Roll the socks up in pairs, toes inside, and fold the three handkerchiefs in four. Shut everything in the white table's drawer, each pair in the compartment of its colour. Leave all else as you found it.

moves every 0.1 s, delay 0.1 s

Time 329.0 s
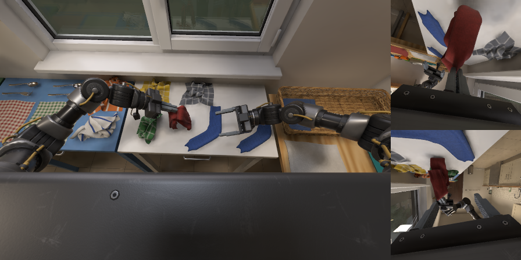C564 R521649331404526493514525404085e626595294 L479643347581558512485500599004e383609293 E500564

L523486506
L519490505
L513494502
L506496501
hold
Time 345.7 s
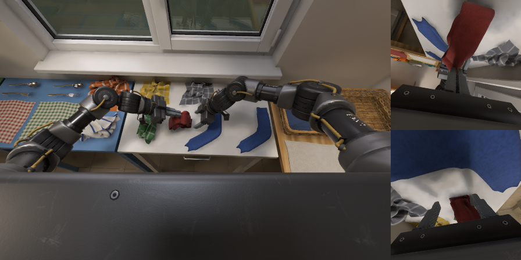C564 R498678352447585504494500400077e584594321 L480654346581557512485500599004e386613290 E500564

L487506501
L488506501
L488507501
L488507501
L488507500
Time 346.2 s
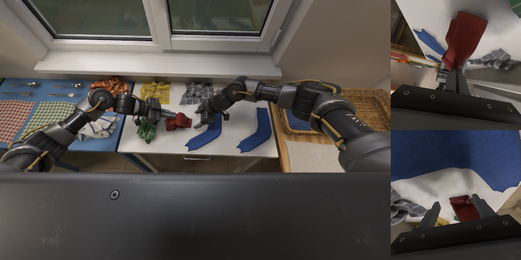C564 R498678352447585504494500400077e584594321 L474658347581557512485500599004e383612288 E500564

L489508500500500501500
L490509501
L491508501
L492507500
L495505500
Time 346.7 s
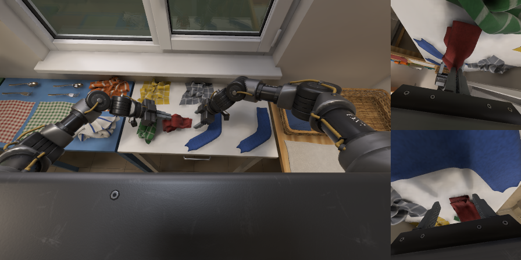C564 R498678352447585504494500400077e584594321 L468662347581558512485500599004e381612287 E500564

L498503500
hold
L500500500
hold
hold
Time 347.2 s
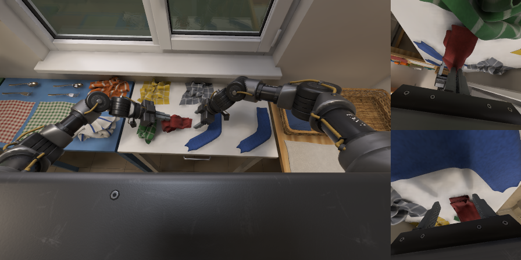C564 R498678352447585504494500400077e584594321 L467664347581558512485500599004e381612286 E500564

R495501500
R489503500
R484506499
R481507500
R480507500
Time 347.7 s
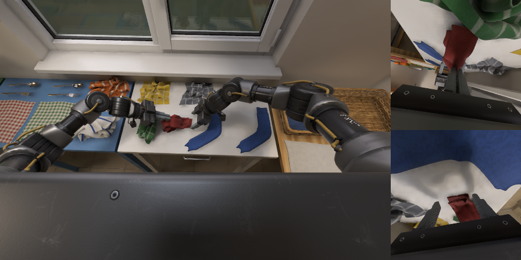C564 R493679352447585504494500400077e580595321 L467664347581558512485500599004e381612286 E500564

R480506500
R485505500
R490504500
R495502499
hold
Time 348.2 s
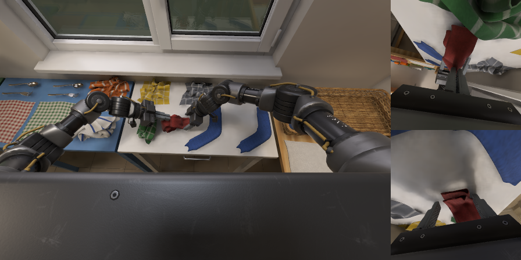C564 R485682352447585504494500400077e571597321 L467664347581558512485500599004e381612286 E500564

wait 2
R500500500
hold
R499500500499500500494
hold
R500500500
hold
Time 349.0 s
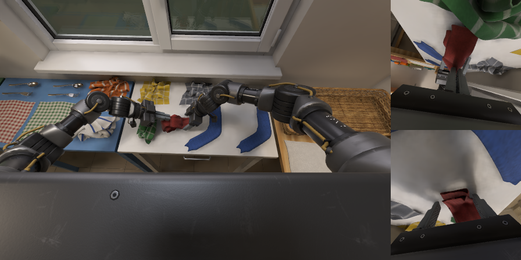C564 R485682352447585503493500400076e570597321 L467664347581558512485500599004e381612286 E500564

R500500500500500500494
hold
hold
hold
R500501500500500500494
